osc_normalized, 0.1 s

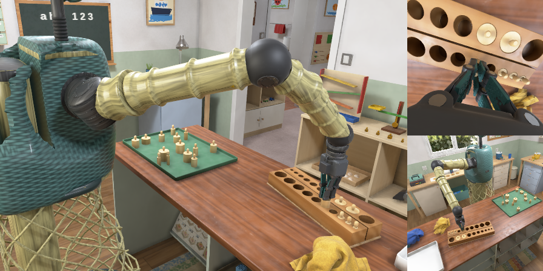R 729 -630 111, -1 1 -100, -21 -98 0, 5. Base. Camera -284 -1191 727, 57 74 -36, 80 -60 3

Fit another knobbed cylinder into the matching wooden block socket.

[-0.002, -0.002, -0.017, 0.000, 0.000, 0.000, 1.00, 0.000, 0.000, 0.000]
